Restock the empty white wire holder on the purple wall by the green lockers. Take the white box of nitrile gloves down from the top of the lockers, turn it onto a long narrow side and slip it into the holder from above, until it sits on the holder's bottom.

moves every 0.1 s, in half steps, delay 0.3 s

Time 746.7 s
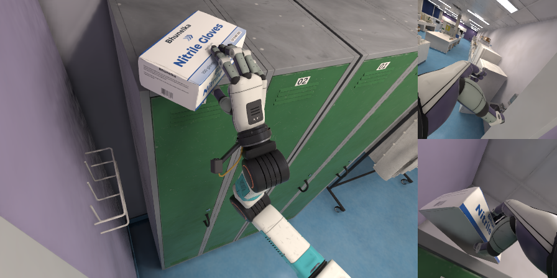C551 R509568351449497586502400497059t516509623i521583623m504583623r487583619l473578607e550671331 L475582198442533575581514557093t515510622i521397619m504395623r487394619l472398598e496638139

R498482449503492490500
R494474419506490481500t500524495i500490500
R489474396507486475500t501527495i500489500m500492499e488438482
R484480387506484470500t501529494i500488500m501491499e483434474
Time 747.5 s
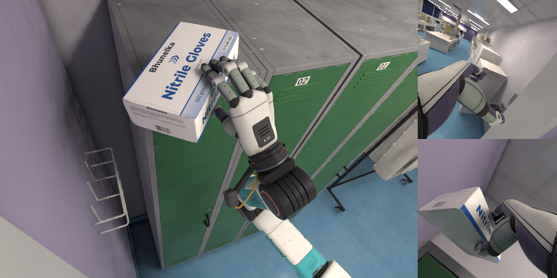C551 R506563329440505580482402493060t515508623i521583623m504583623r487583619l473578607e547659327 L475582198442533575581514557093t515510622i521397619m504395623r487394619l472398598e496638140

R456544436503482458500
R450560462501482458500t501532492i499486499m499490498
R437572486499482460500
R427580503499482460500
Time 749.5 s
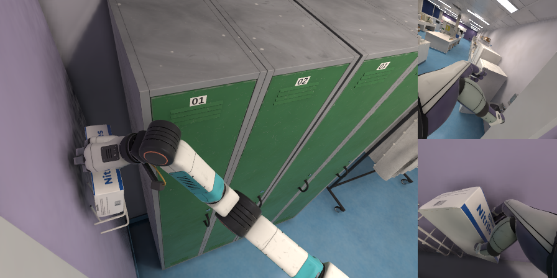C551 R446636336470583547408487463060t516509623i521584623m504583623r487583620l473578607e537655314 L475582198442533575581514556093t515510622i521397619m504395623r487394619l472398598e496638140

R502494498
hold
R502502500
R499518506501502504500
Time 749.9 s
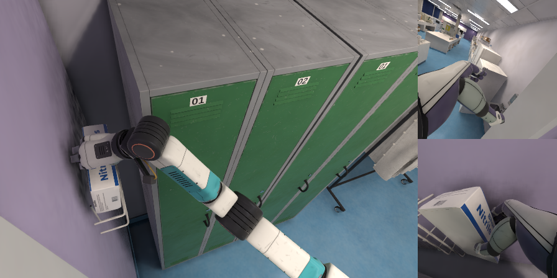C551 R443639340473584547407491463060t516509623i521584623m504583623r487583620l473578607e536652312 L475582198442533575581514557093t515510622i521397619m504395623r487394619l472398598e496638140

R497530510503502506500
R497534508t497527494r501495500 L502500502
R498532502500500502500
R500532498
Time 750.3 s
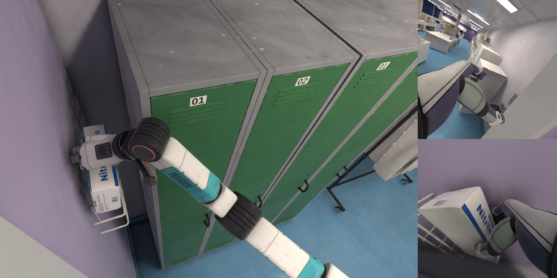C551 R442641340472583548407490464060t516509623i521584623m504583623r487583620l473578607e536655313 L475582198442533575581514557093t515510622i521397619m504395623r487394619l472398598e496638140

R502536496500500502500
R502544498500500504500
R502550500
R502550500
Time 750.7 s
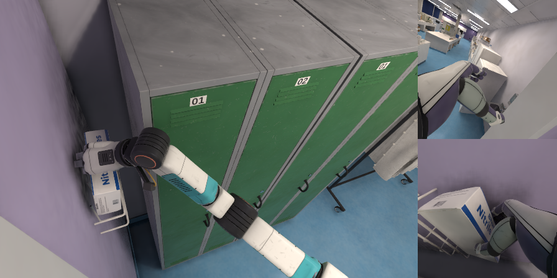C551 R441649341471582548407488464060t515509623i521584623m504584623r488584620l473578607e537664316 L475582198442533575581514556093t515510622i521397619m504395623r487394619l472398598e496638140

R500544498
R500538496
R500532498t499528494r500496500
R500526500500500498500
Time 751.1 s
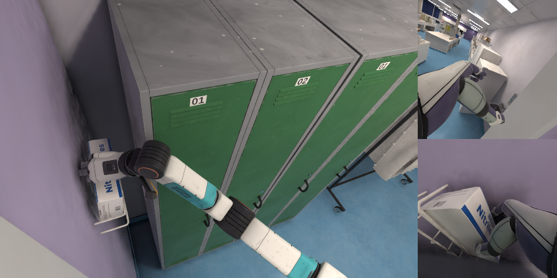C551 R441660341469582548408486464060t514509623i522584623m504584623r488584620l473578607e538675319 L475582199442533575581514556093t515510622i521397619m504395623r487394619l472398598e496638140

R500520500500500496500
R500522498t499529493i500486500m501489498
R500518498
R500514500t500529493i500484500m501489498r501494500
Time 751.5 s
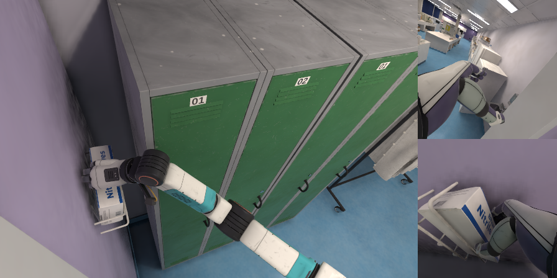C551 R440668341468582548408486464060t514509623i521584623m504584623r487584620l473578607e539681319 L475582198442533575581514556093t515510622i521397619m504395623r487394619l472398598e496638140

Rt500531492i500483499m501488498
Ri500482499m501487498
Rt500532491
Rt503486500i500501500m500499500r500499500
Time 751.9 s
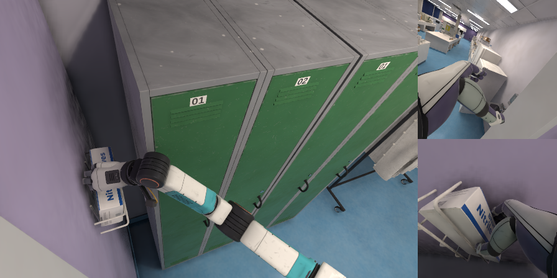C551 R440670341468582548408485464060t514510623i521585623m503584624r487585620l473578607e540683320 L476582198442533575581514557093t515510622i521397619m504395623r487394619l472398598e496638140

Rt506488499
Rt508488498i500499500r500499500
Rt501486498i500496501r500498500
Rt496493500r500497500
Rt495497500i500494500
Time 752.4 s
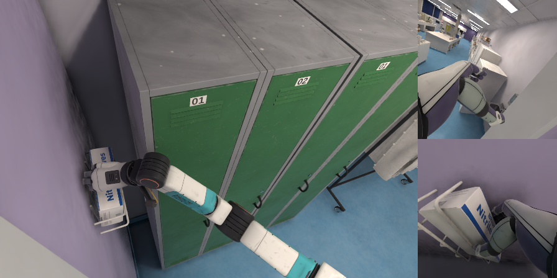C551 R440670340468582548408485464069t517503623i522587622m503586624r487586620l473578607e540683320 L476582198442533575581514557093t515510622i521397619m504395623r487394619l472398598e496638140

Rt497502500r500498500
R500510502t498502500
Ri500496500m501498499r500497500
hold
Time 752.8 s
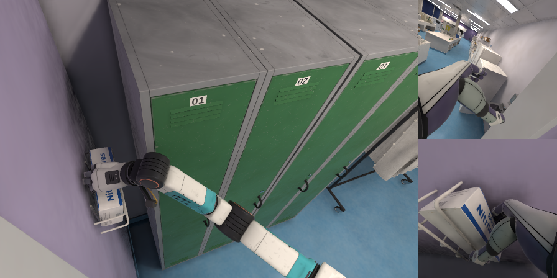C551 R440670340468582548408485464080t516492622i522588623m503586624r487586620l473578607e540683320 L476582198442533575581514557093t515510622i521397619m504395623r487394619l472398598e496638140

hold
R498516502500502500500r501497500
R500524502498502504500i499496501
R500528502495500505500
R501528504495500507500m501497500
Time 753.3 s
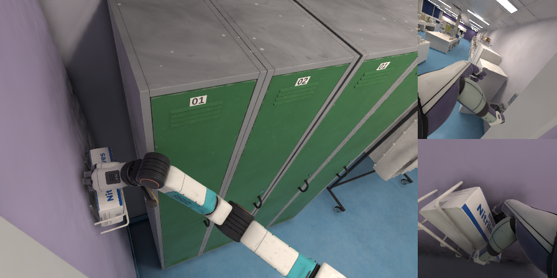C551 R441670340468582548408485464077t515495622i522587622m503586624r487587620l473578607e540683320 L476582198442533575581514557093t515510622i521397619m504395623r487394619l472398598e496638140

R503528504497502508500
R505524505497502506500m501496499r500497500
R505518505
R507516505r500497500
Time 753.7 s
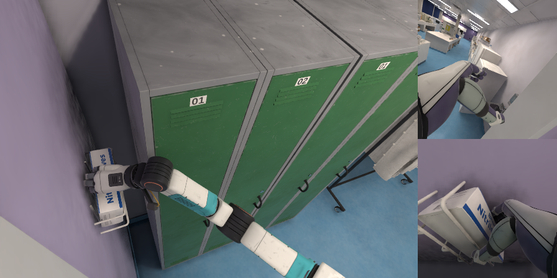C551 R440674340462581545410477464078t515495622i521589622m503586624r488587620l473578607e542690321 L475582198442533575581514556093t515510622i521397619m504395623r487394619l472398598e496638140

R507512505500500500500
Rm501495500
hold
Ri501495501m501497500r500498500
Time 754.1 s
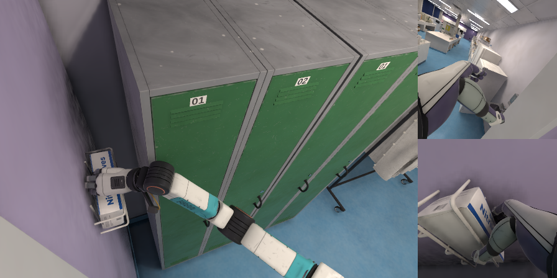C551 R439677340459580544410473465079t515495622i521590622m503586624r487588619l473578607e544694321 L475582198442533575581514556093t515510622i521397619m504395623r487394619l472398598e496638140

R507504505
R515484494
R525460481r500497500
R539440461m500498499r500498500
R551438448500500500500i500498500r500498500
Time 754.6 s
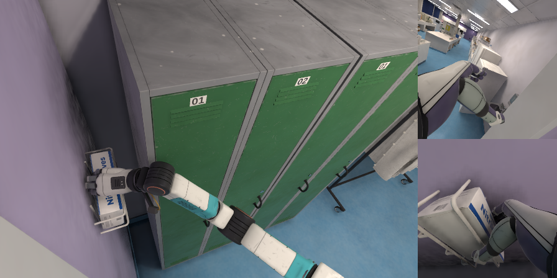C551 R439677340459580544410473465079t515495622i521590622m504586624r487588619l473578607e544694321 L475582198442533575581514557093t515510622i521397619m504395623r487394619l472398598e496638140

R552444442i500498500m499500500
R545450443t500501501
R538460452
R531468464
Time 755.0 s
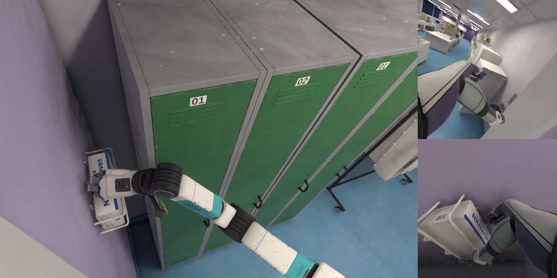C551 R447667332459580544410473465076t514495622i522586623m504584623r487586619l473578607e544692322 L476582198442533575581514556093t515510622i521397619m504395623r487394619l472398598e496638140

R519482480t501501500
hold
hold
hold
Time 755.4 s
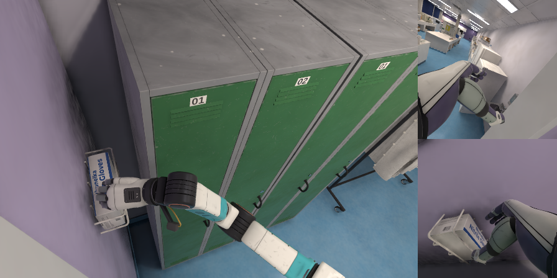C551 R455658322459580544410473465075t514495623i522585623m503585623r487585619l473578607e543690322 L475582198442533575581514556093t515510622i521397619m504395623r487394619l472398598e496638140

R502498498
R502498498
R500498498
R500498498
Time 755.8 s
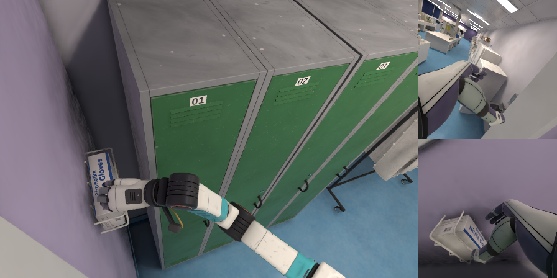C551 R456658322460580544410474465074t515496622i522585623m503585623r487585619l473578607e543689322 L475582198442533575581514557093t515510622i521397619m504395623r487394619l472398598e496638140

hold
hold
hold
hold
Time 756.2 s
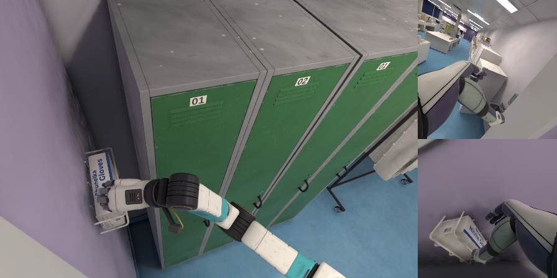C551 R456657321459580544410474465074t515496622i522585623m503585623r487585619l473578607e543689322 L475582198442533575581514557093t515510622i521397619m504395623r487394619l472398598e496638140

hold
hold
hold
hold
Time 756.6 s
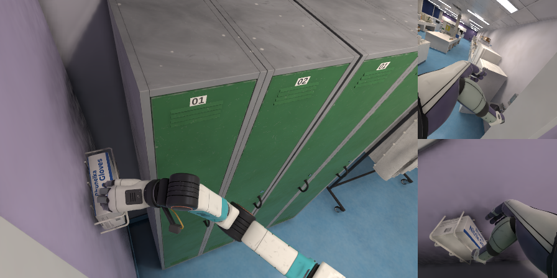C551 R456657321459580544410474465074t515496622i522585623m503585623r487585619l473578607e543689322 L475582198442533575581514556093t515510622i521397619m504395623r487394619l472398598e496638140

hold
hold
hold
hold
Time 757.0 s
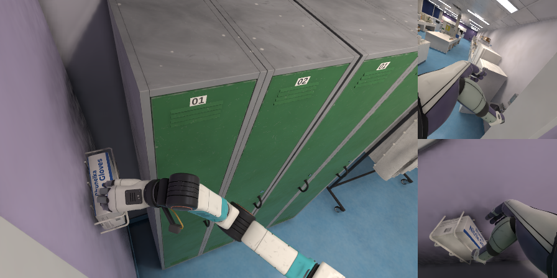C551 R456657321459580544410474465074t515496622i522585623m503585623r487585619l473578607e543689322 L475582198442533575581514556093t515510622i521397619m504395623r487394619l472398598e496638140

done
